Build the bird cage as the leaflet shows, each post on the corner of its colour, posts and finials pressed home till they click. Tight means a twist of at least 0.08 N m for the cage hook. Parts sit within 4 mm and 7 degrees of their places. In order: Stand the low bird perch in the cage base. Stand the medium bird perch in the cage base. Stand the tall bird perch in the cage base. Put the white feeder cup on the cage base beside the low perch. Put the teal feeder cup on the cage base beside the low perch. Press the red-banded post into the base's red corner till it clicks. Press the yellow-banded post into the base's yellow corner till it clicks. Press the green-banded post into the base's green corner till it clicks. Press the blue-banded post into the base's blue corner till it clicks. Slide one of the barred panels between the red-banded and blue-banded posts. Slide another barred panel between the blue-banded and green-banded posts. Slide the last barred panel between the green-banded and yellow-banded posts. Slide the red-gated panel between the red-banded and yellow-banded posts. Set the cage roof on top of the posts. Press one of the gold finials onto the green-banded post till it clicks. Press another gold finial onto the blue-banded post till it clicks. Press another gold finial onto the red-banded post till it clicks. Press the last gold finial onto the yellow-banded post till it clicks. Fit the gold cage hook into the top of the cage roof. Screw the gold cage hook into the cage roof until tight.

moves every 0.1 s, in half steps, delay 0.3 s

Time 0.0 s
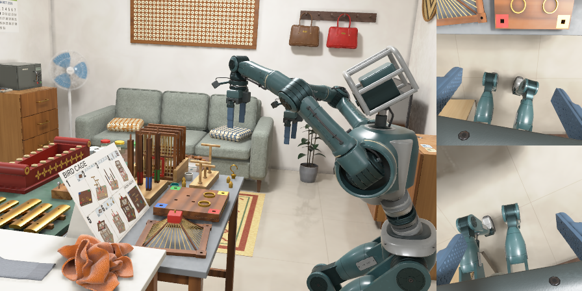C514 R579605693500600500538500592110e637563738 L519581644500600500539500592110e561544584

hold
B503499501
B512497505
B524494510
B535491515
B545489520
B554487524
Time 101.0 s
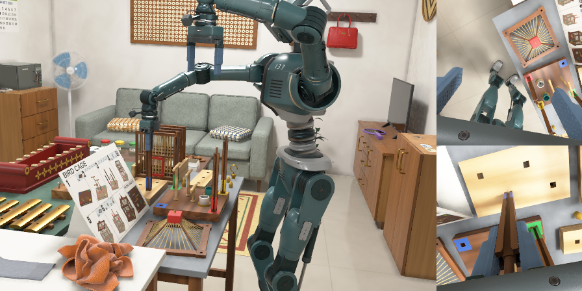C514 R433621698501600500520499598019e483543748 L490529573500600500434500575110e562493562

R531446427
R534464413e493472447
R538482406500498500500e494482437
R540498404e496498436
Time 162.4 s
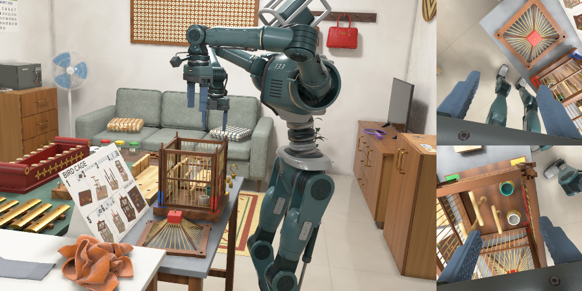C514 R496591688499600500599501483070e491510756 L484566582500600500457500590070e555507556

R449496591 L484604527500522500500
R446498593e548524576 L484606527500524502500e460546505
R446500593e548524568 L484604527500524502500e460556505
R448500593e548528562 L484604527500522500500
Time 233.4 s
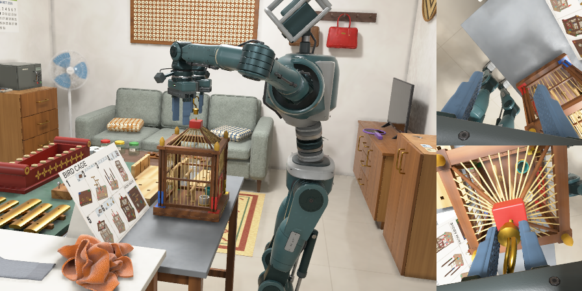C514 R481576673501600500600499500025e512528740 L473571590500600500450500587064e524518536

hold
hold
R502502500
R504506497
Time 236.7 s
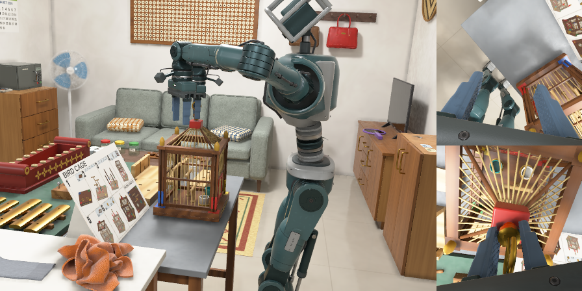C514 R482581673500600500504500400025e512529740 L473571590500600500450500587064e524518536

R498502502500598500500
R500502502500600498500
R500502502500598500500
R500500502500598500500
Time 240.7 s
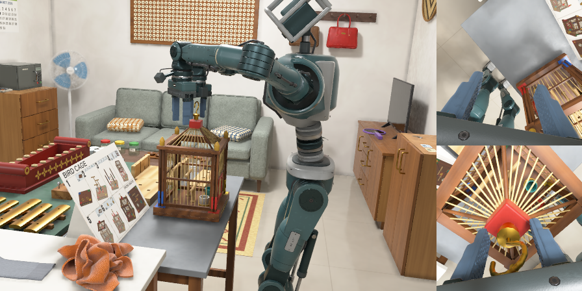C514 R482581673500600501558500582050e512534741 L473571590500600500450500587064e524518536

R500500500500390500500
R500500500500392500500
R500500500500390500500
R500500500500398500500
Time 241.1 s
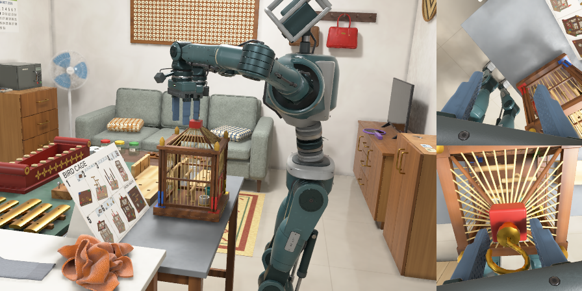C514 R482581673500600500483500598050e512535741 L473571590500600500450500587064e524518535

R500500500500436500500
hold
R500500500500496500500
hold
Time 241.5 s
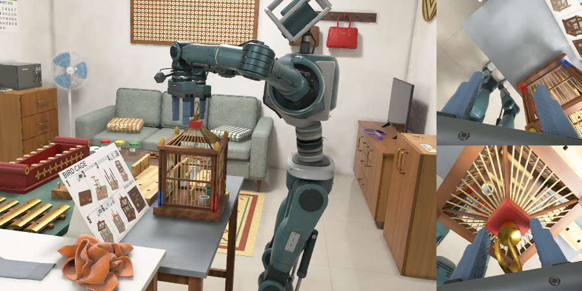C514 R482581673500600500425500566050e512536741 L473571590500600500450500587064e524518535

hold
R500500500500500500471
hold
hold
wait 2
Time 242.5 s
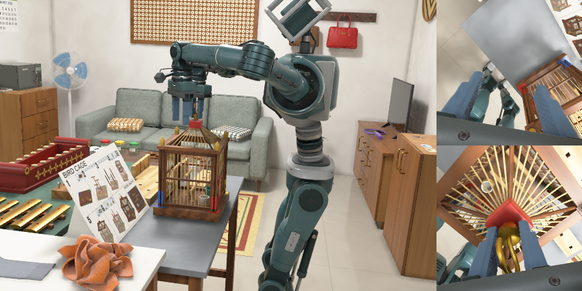C514 R482581673500600500424500565025e512536741 L473571590500600500450500587064e524518536

R500500500500604500500
R500500500500608500500
R500500498500608500500
R500500498500608500500
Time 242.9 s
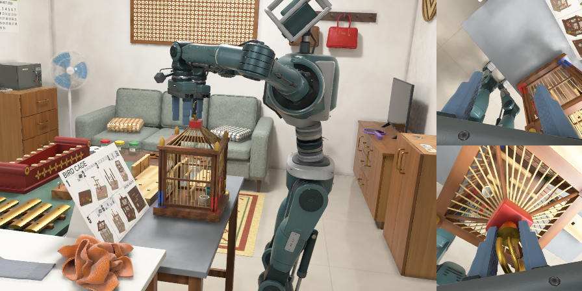C514 R482581673500600500456500590025e512535741 L473571590500600500450500587064e524518536

R500500500500610500500
R500500500500610500500
R498500500500610500500
R498500500500608500500
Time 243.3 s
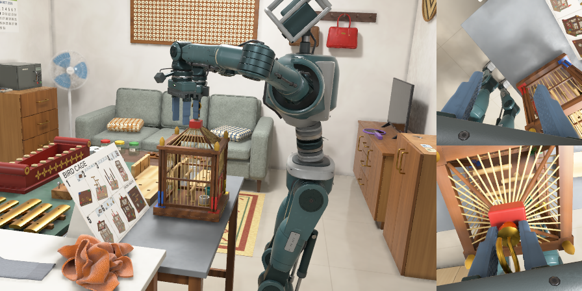C514 R482581673500600500532500595024e512534740 L473571590500600500450500587064e524518536

R498500500500610500500
R498500500500610500500
R498500500500610500500
R498500500500608500500e502486502
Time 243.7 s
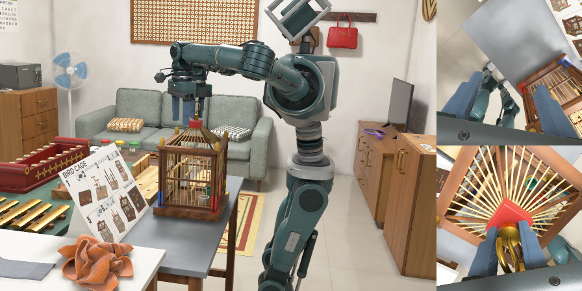C514 R481581673500600501590500543024e512533740 L473571590500600500450500587064e524518536

R498500500500608500500
R500500500500610500500
R500500500500610500500
R498500502500610500500
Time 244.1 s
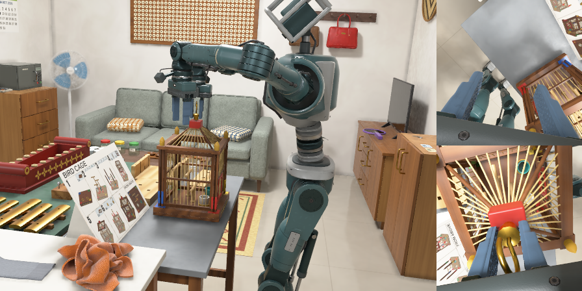C514 R481581673500600501594500465024e512531740 L473571590500600500450500587064e524518536

R500500502500610500500
R500500502500610500500
R500500500500608500500
R500500500500608500500
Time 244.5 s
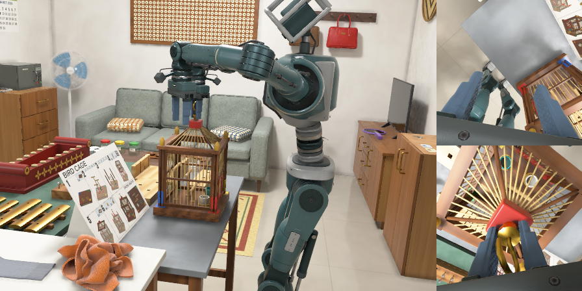C514 R481581673501600501531500405024e512530740 L473571590500600500450500587064e524518536

R500500500500610500500
R500500502500608500500
R500500502500608500500
R500500500500608500500
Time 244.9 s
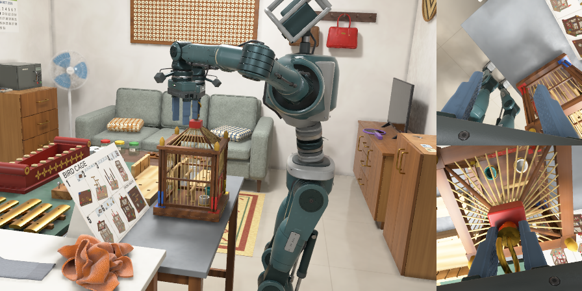C514 R481581673501600500454501411024e512528740 L473571590500600500450500587064e524518536

R500500500500610500500
R500500500500602500500
R500500500500566500500
hold
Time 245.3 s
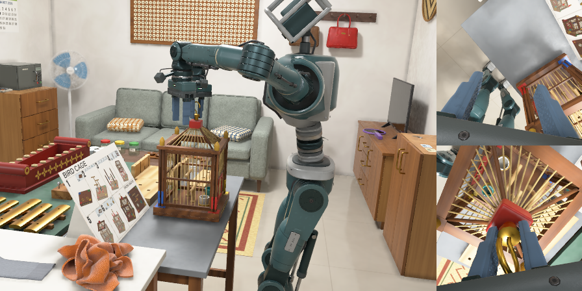C514 R481581673501600500408501461024e513527741 L473571590500600500450500587064e524518536

R500500500500504500500
hold
hold
R500500500500500500525
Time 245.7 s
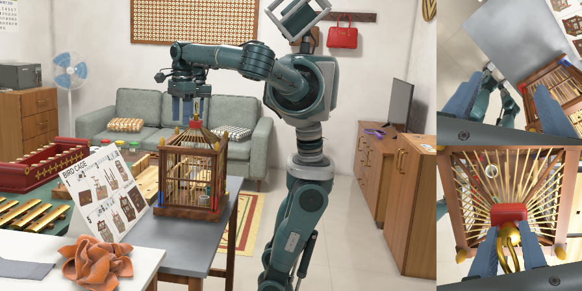C514 R481581673500600500400500499024e513526741 L473571590500600500450500587064e524518536

hold
hold
hold
hold
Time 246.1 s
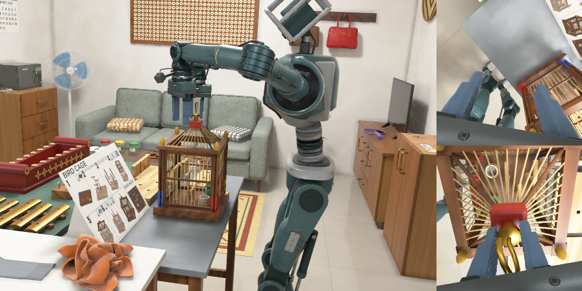C514 R481581673500600500400500499035e513526741 L473571590500600500450500587064e524518536

hold
R500500500500492500500
R500500500500456500500
R500500500500418500500
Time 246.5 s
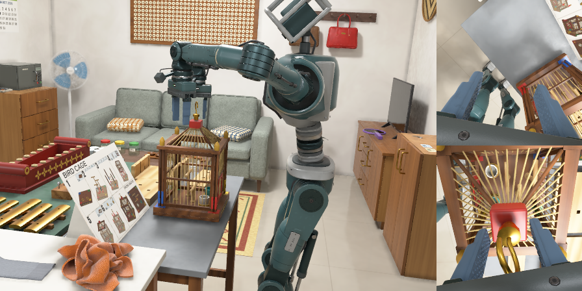C514 R481581673500600500400500499049e513526741 L473571590500600500450500587064e524518536

R500500500500400502500
R500500500500396502500
R500500500502396500500
R500500500502394500500
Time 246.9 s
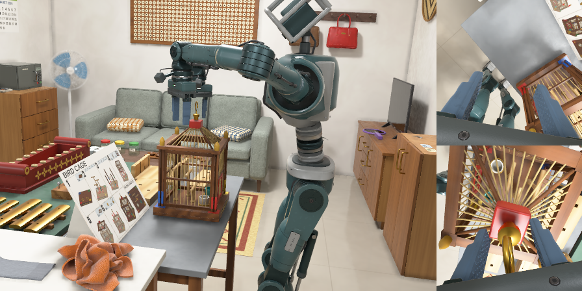C514 R481581673500600500412500452049e513527741 L473571590500600500450500587064e524518536

R500500500500394500500
R500500500500394500500
R500500500500394500500
R500500498500394500500
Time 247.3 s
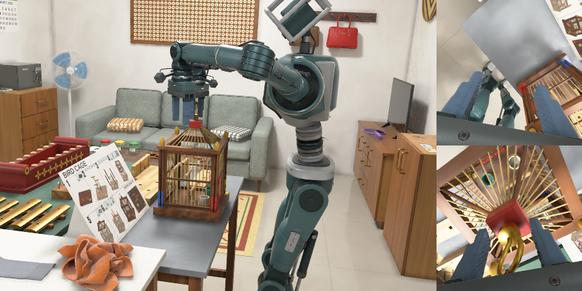C514 R481581673500600501470501405049e512529741 L473571590500600500450500587064e524518536

R500500500502396500500
R500500500502394500500
R500500500500394500500
R500500500500394500500e500502502
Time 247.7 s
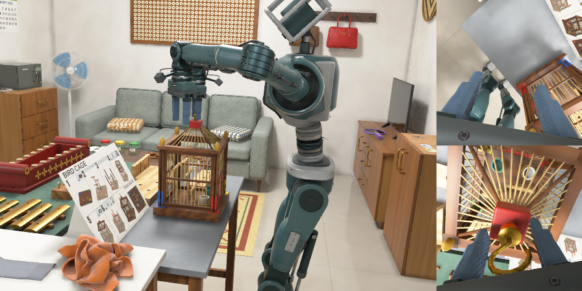C514 R481581673500600501553501415049e512531740 L473571590500600500450500587064e524518536

R500500500500396500500
R500500500500396500500
R500500500500394500500
R500500500500394500500
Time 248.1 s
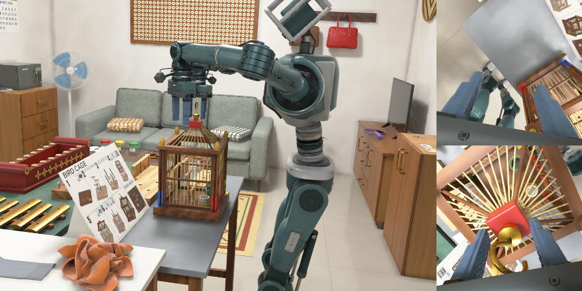C514 R481581673499600501595501467049e512532740 L473571590500600500450500587064e524518536

R500500498502394500500
R500498498502402500500
R500498500500438500500
R500500500500476500500
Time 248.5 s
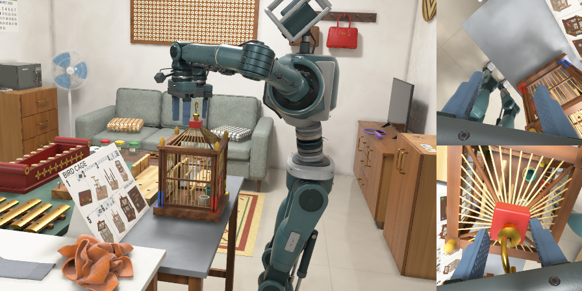C514 R481581673499600501591500542049e512533741 L473571590500600500450500587064e524518536

hold
hold
R500500500500502500471
hold
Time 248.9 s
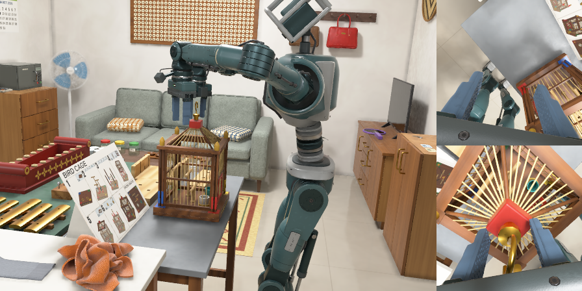C514 R481581673499600501575500566049e512533740 L473571590500600500450500587064e524518536

hold
hold
hold
R500500500
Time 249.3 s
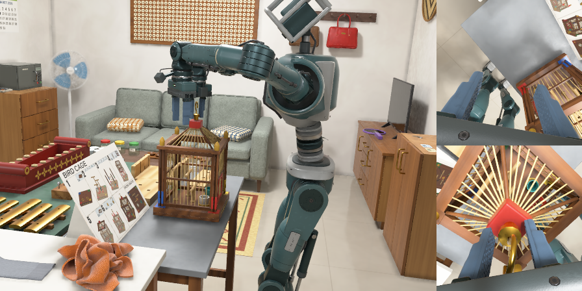C514 R481581673499600501576500565026e512533740 L473571590500600500450500587064e524518536

R500500500500506500500
R500500500500542500494
R500500500500582500500
R500500500500602500500
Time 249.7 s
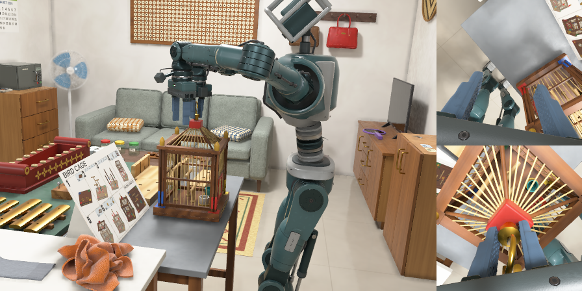C514 R481581673499600501577500564025e512533740 L473571590500600500450500587064e524518536

R498500500500604500500e502488502
R498500500500606500500
R500500500500606500500
R500500502500606500500
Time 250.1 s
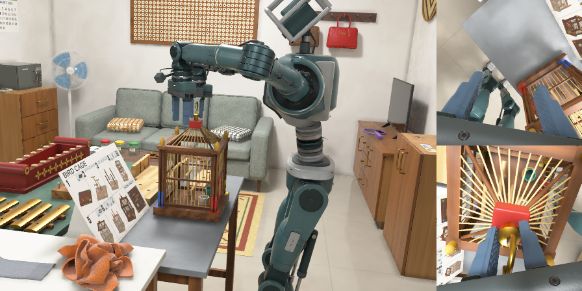C514 R481581673500600501600500494025e512532740 L473571590500600500450500587064e524518536

R500500502500606500500
R500500502500606500500
R500500502500608500500
R500500502500606500500
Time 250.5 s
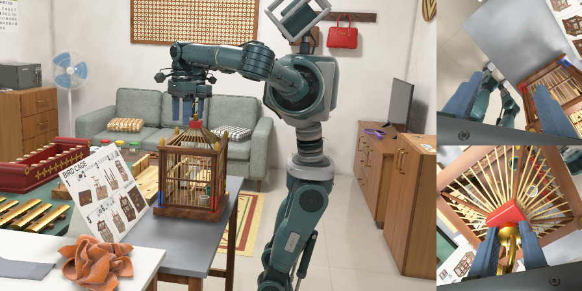C514 R481581673501600501567501426025e512531740 L473571590500600500450500587064e524518536

R500500502500606500500
R500500502500606500500
R500500502500608500500
R500500500500606500500
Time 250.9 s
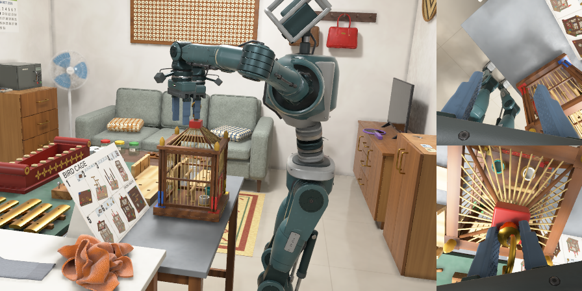C514 R481581673501600501496501400025e512529740 L473571590500600500450500587064e524518536

R500500500500606500500
R500500502500604500500
R500500502500606500500
R502500500500606500500
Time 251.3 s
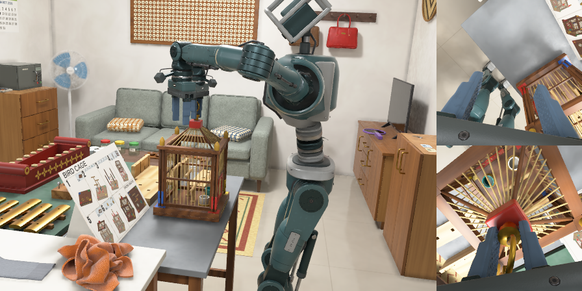C514 R481581673501600500435501424025e513528741 L473571590500600500450500587064e524518536

R502500500500600500500
R500500500500562498500
R500500500500524500500
R500500500500504500500
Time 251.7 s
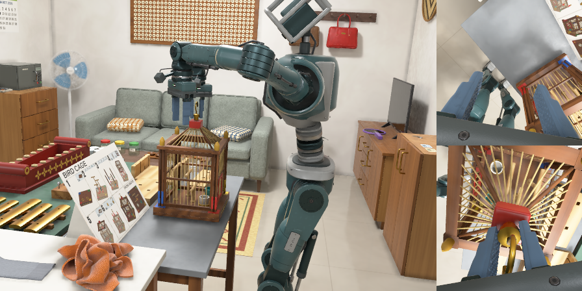C514 R482581673501600499400501497025e513526741 L473571590500600500450500587064e524518536

hold
R500500500500500500525
hold
hold
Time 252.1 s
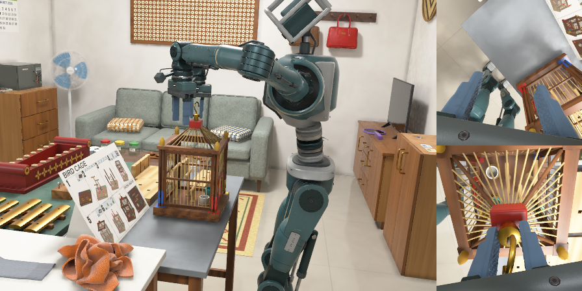C514 R481581673501600499400501501025e513526741 L473571590500600500450500587064e524518536

hold
hold
hold
R500500500500492500500
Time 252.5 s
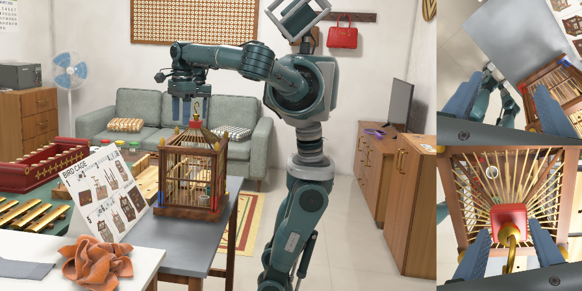C514 R481581673501600499400501501050e513526741 L473571590500600500450500587064e524518536

R500500500500454500500
R500500500500414500500
R500500500500394500500
R500500502500392500500
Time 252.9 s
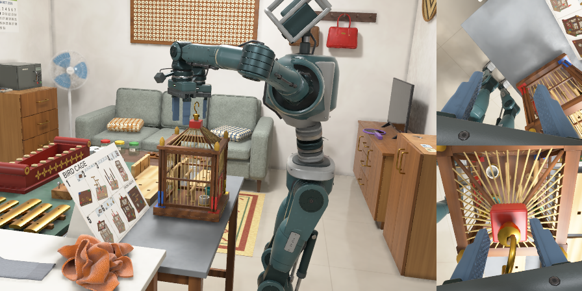C514 R481581673501600499401501488050e513526741 L473571590500600500450500587064e524518536

R500500500500392500500
R500500500500390500500
R500500500500390500500e500500502
R500500500498392500500
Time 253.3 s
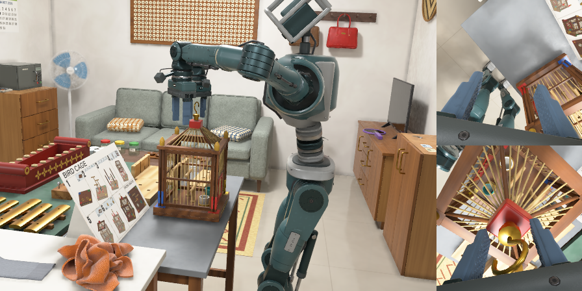C514 R481581673502600500438501422050e512529741 L473571590500600500450500587064e524518536

R500500500498390500500
R500502502500392500500
R500500500500390500500
R500500500500390500500
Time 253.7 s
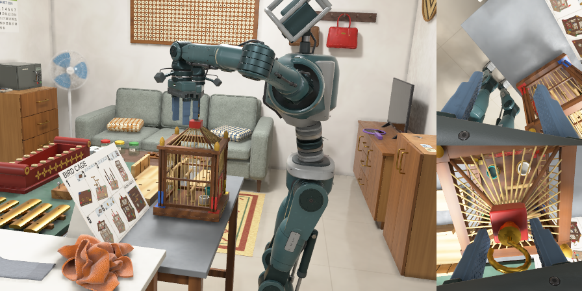C514 R482581673502600501512500401050e512530740 L473571590500600500450500587064e524518536

R500500500500392500500
R500500500500392500500
R500500498498390500500
R500500498498390500500
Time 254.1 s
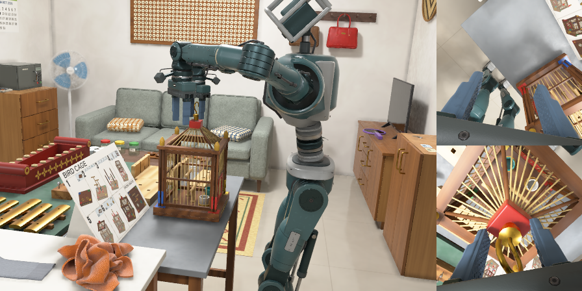C514 R481581673501600502585500448050e512531740 L473571590500600500450500587064e524518535

R500500500500390500500
R500500500500392502500
R500500500500392500500
R500500500500392500500
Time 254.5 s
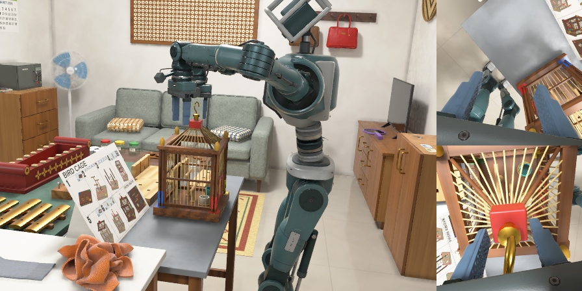C514 R481581673500600501599500515050e512533740 L473571590500600500450500587064e524518535

R500500500500392500500
R500500500500390500500
R500500500500390500500
R500500500500390500500e500500500
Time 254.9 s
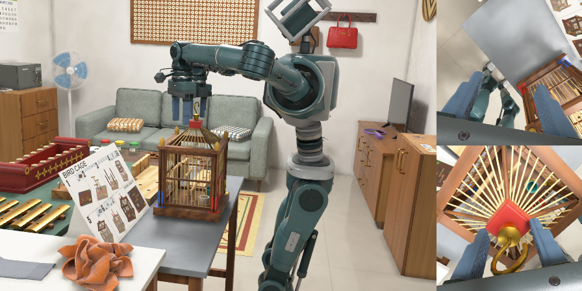C514 R481581673499600500559500581050e512534741 L473571590500600500450500587064e524518535

R500500500500390500500
R500500500500390500500
R500500500500392500500
R500500500500398500500
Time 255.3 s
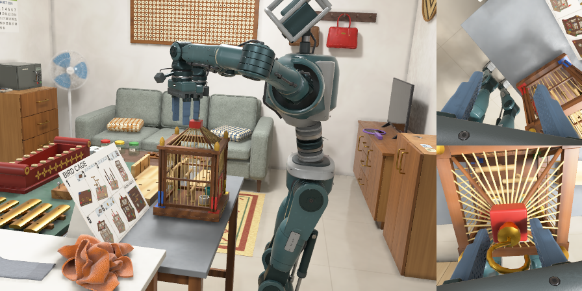C514 R481581673499600499482500598050e512535741 L473571590500600500450500587064e524518536

R500500500500434500500
R500500500500476500500
hold
hold
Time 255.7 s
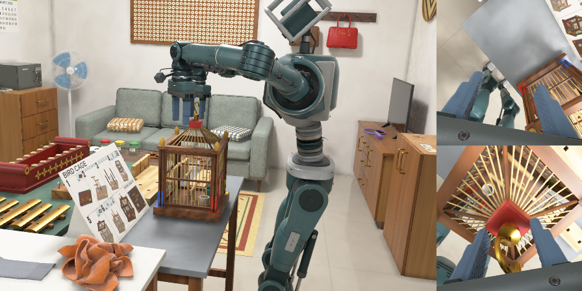C514 R481581673500600499425501566050e512536741 L473571590500600500450500587064e524518536

R500500500500500500471
hold
hold
hold
hold
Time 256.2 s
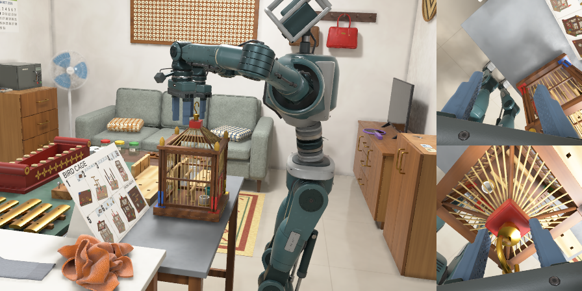C514 R481581673500600499424501565039e512536741 L473571590500600500450500587064e524518536

hold
R500500500500508500500
R500500500500544500495
R500500500500584500500
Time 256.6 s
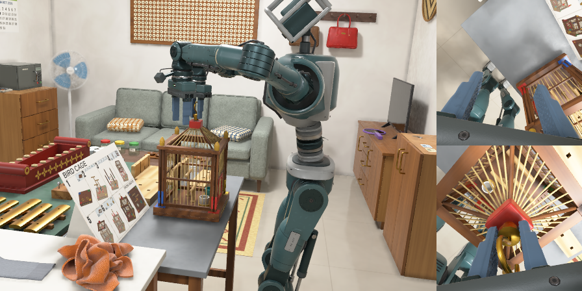C514 R481581673500600499424501565025e512536741 L473571590500600500450500587064e524518536

R500500500500606500500
R500500500500608500500
R500500500500608500500
R500500500500610500500
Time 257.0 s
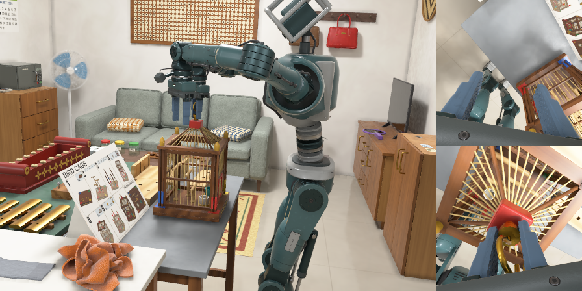C514 R481581673499600499474501597024e512535741 L473571590500600500450500587064e524518536

R500500500500610500500e499486496
R500500500500608500500
R500500500500610500500
R498500500500608500500
